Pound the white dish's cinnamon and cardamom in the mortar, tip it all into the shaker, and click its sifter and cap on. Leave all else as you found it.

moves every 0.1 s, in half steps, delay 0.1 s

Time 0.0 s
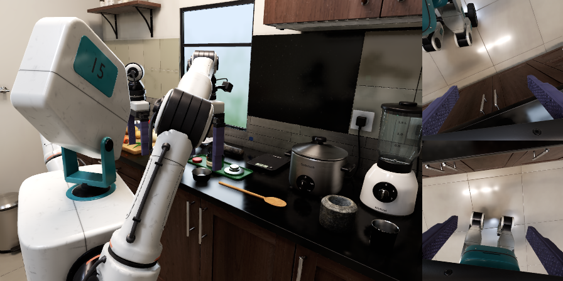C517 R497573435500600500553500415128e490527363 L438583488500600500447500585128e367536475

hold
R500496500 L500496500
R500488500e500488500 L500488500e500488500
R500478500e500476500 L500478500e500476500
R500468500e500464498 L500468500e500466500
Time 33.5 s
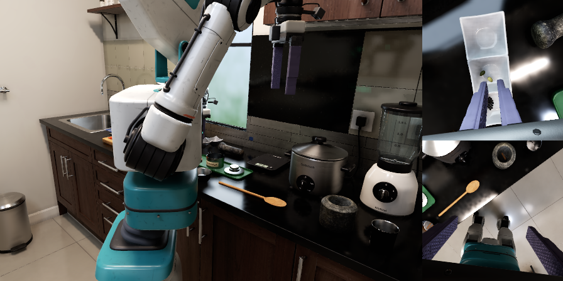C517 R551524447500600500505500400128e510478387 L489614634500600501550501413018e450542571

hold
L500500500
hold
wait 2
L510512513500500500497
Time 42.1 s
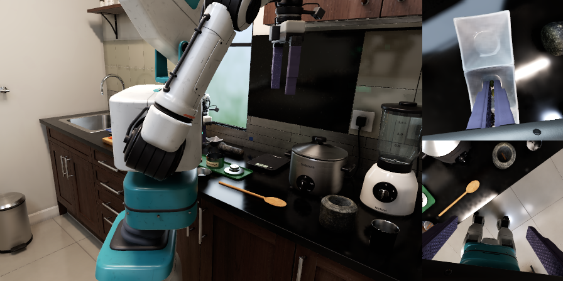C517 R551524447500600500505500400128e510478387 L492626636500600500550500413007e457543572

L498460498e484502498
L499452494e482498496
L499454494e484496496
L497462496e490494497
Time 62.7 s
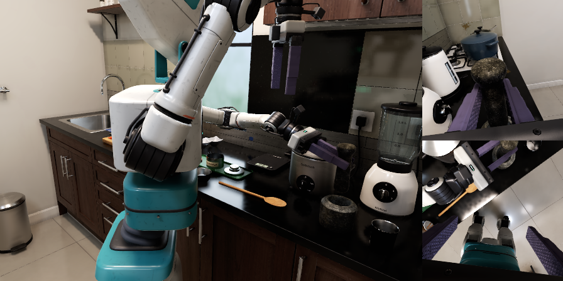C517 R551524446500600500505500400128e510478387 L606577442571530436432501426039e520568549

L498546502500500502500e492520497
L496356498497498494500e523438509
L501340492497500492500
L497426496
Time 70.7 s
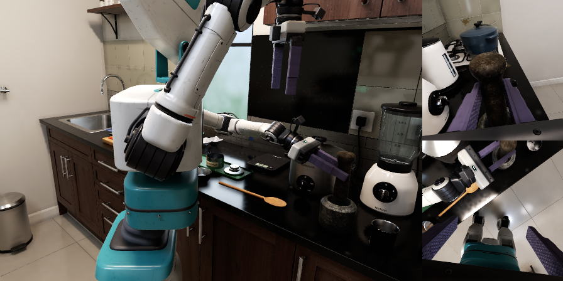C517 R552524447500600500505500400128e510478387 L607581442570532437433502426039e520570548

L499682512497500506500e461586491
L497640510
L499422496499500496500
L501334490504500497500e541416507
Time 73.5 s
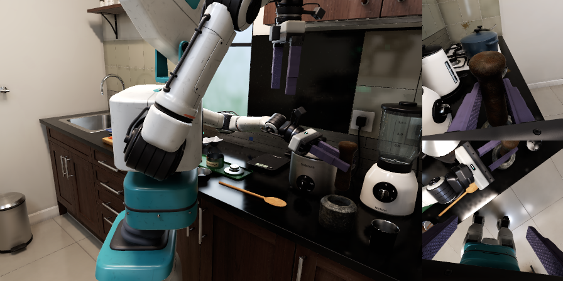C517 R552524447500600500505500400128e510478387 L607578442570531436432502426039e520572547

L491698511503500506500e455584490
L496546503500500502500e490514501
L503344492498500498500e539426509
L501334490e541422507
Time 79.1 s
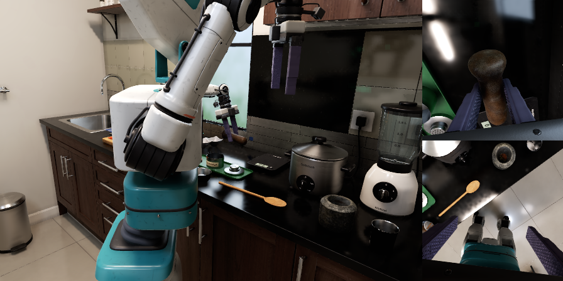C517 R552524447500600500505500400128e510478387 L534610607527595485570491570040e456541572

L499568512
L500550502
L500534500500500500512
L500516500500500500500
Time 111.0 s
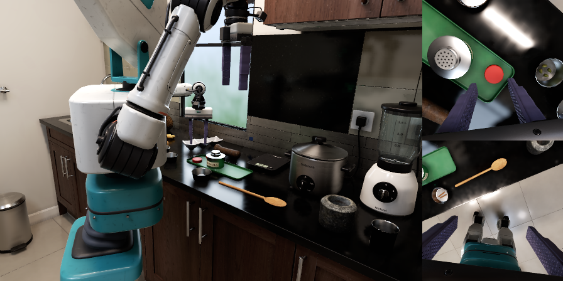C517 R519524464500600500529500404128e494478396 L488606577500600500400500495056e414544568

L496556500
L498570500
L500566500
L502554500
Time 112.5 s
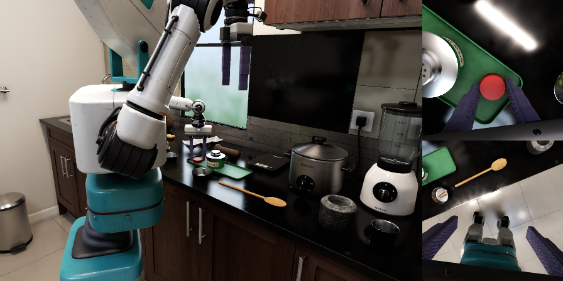C517 R519524464500600500529500404128e494478396 L488627577500600500400500495048e415547568

L500500500500500500490
L500500500500500500490
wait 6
L504472499
L509442495
L513422490
L520414484
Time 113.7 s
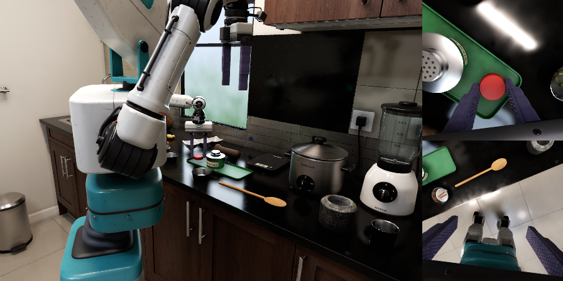C517 R519524464500600500529500404128e494478396 L489622577500600500400500495048e415546568

L535426478
L550446468e552482503
L566472458e566478502
L574494453
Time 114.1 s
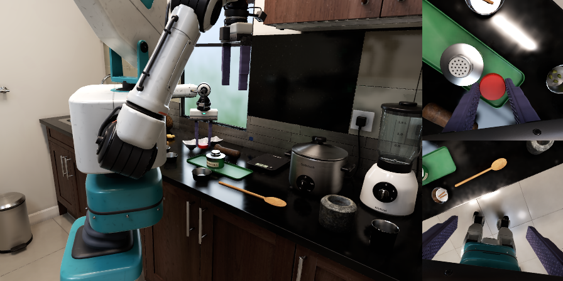C517 R519524464500600500529500404128e494478396 L496605572500600500400500495048e422543568

L561514461
L540522473
L518516488
L504506497
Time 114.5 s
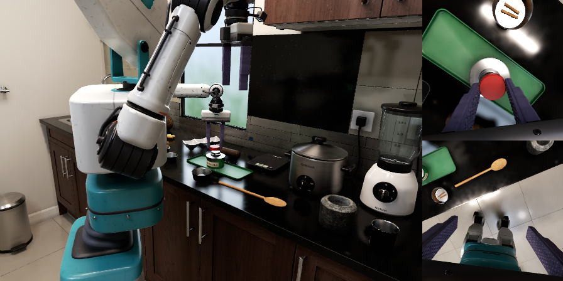C517 R519524464500600500529500404128e494478396 L508606564499600500400499495048e435541568

hold
hold
L500504502
L500508504500498500500
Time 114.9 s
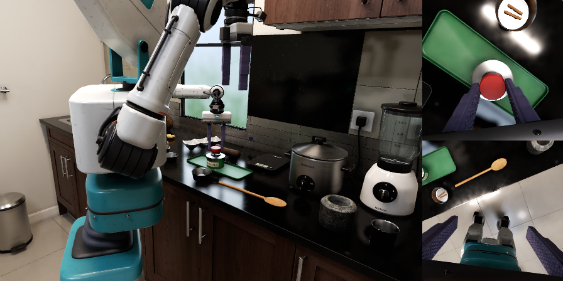C517 R519524464500600500529500404128e494478396 L510607563500600500400500495048e435541568

L500514504
L500518502
L500520500
L500526502
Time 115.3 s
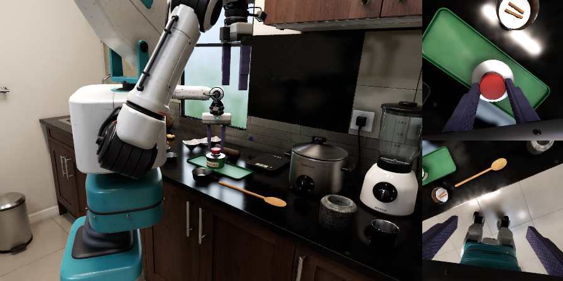C517 R519524464500600500529500404128e494478396 L510609563500600500400500494048e435542568

L500526500
L500534502
L500540502
L500546502
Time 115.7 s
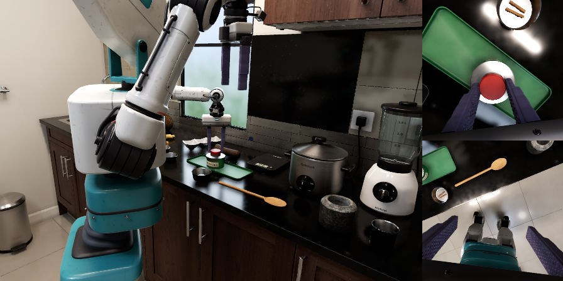C517 R518524464500600500529500404128e494478396 L510611563500600501400500494048e435542568

L500544502
hold
hold
hold
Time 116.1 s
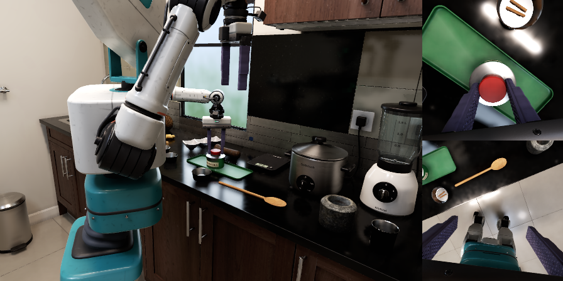C517 R518524463500600500529500404128e494478396 L510613563500600501400500494048e435543568

L500516502
L500500502
L500492502
L500486502
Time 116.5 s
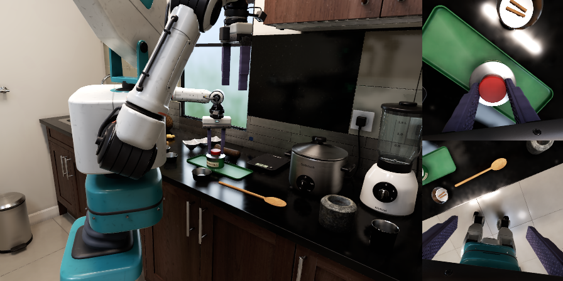C517 R519524464500600500529500404128e494478396 L510613563500600500400500494048e435543568

L500486498
L500492498
hold
hold
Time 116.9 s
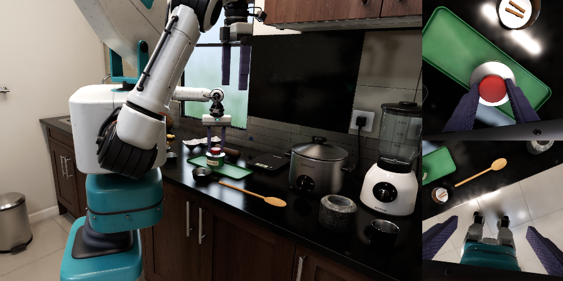C517 R519524464500600500529500404128e494478397 L510611563500600500400500494048e435543568

L500506500
L500514500
L500512500
L500504500500500500514
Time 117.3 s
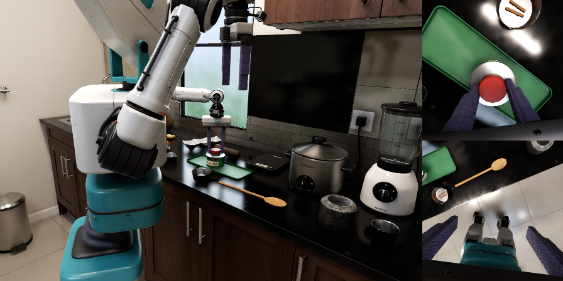C517 R519524464500600500529500404128e494478396 L510612564500600500400500494048e435543568

hold
hold
hold
hold
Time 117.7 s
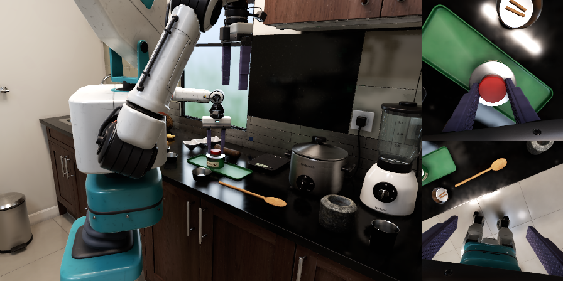C517 R519524464500600500529500404128e494478396 L510613564500600500400500494048e435543568

hold
L500498500
L500482500
L498462498500500500508
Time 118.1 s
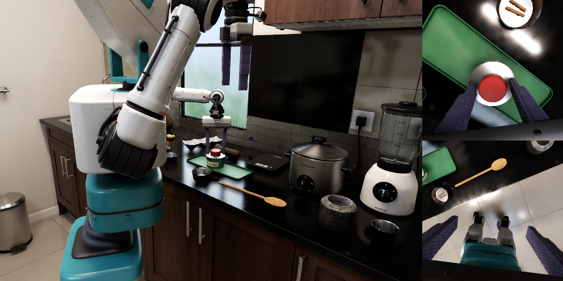C517 R519524464500600500529500404128e494478396 L509612564500600500400500494062e435543568

L489438489
L476422479500500500514
L462418467
L451420458500500502513
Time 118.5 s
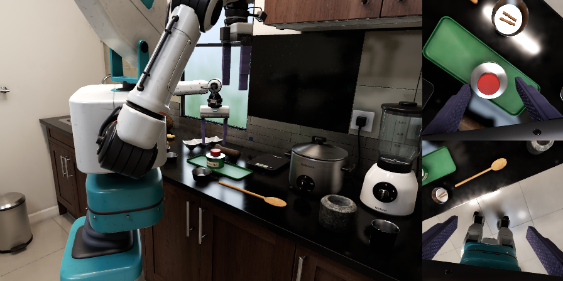C517 R519524464500600500529500404128e494478396 L506598560500600500400500494084e433541568

L447422453
L449428455498500500506
L460444467
L474462479500500502500e492488499
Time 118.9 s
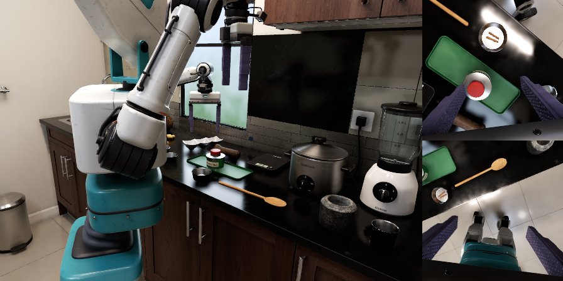C517 R519524464500600500529500404128e494478397 L495582551501600500400501494103e426538568

L487482488e500486498
Le498494500
hold
hold
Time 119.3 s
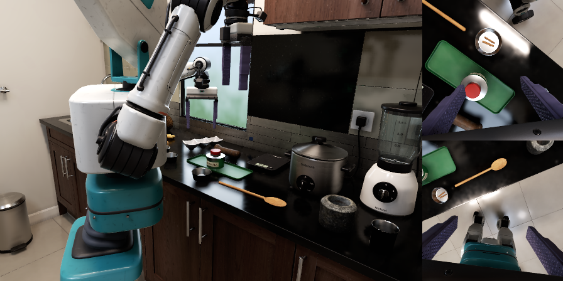C517 R519524464500600500529500404128e494478396 L493578549500600500400500494103e425536568

hold
hold
hold
hold
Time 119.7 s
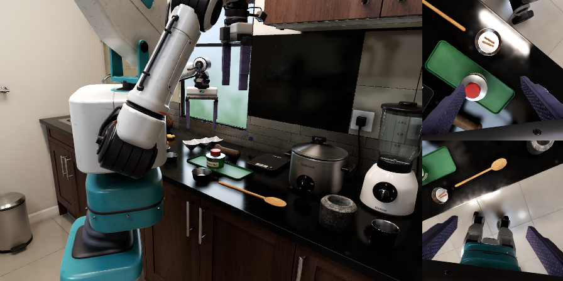C517 R519524464500600500529500404128e494478396 L493578549500600500400500494103e425537568

hold
hold
hold
hold
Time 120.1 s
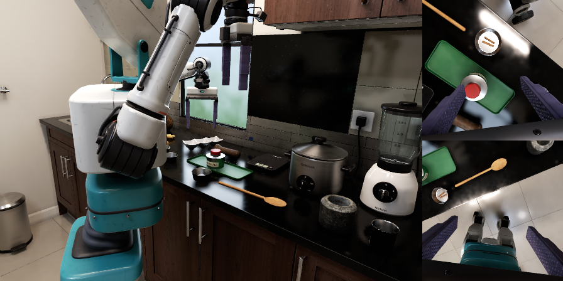C517 R519524464500600500529500404128e494478396 L493578549500600500400500494103e425537568

done
